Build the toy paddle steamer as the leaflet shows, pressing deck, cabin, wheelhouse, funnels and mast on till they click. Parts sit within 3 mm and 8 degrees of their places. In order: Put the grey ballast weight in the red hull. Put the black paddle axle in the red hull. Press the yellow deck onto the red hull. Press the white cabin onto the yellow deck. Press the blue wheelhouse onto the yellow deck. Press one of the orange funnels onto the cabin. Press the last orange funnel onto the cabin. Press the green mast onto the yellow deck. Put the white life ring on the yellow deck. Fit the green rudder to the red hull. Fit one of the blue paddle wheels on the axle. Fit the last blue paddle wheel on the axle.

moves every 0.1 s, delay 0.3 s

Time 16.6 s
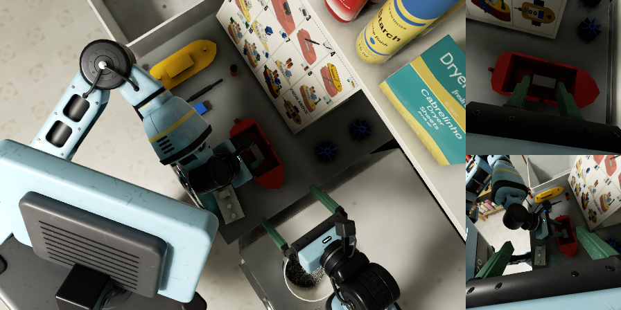C585 R528690243449560562583517553110e559714158 L513749273549582530552500415046e438683312

L461499539497489504500e456495517
L461501540497489504500
L462502540497489504500
L463503539496489504500
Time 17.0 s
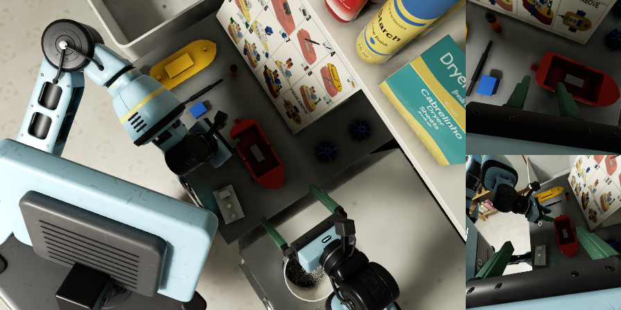C585 R528689243449560562583517553110e559715158 L497744287541585534564500423046e422679320

L467507536497491503500e457507508
L474511531498493502500e466508505
L484513523499495502500e480508503
L494514513499497501500
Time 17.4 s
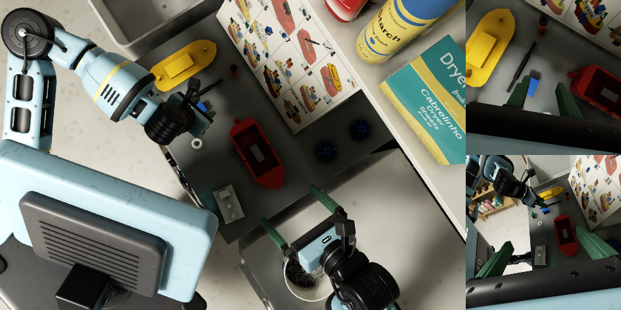C585 R528689243449560562583517553110e559715158 L480745305531589535575500434046e401681326

L500512505499498501500
hold
L500501500
hold
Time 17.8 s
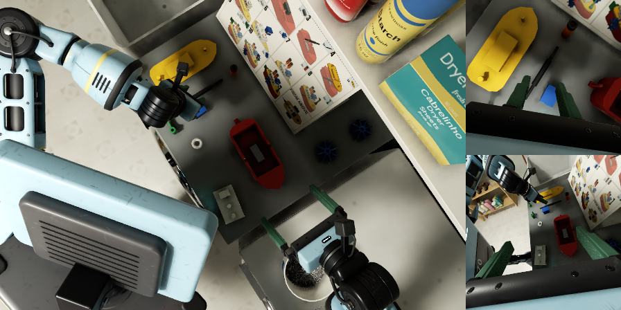C585 R528690243449560562583517553110e559715158 L475750313527590534579500439046e391685328

hold
L503506504
L505513509
L506520510500501500500
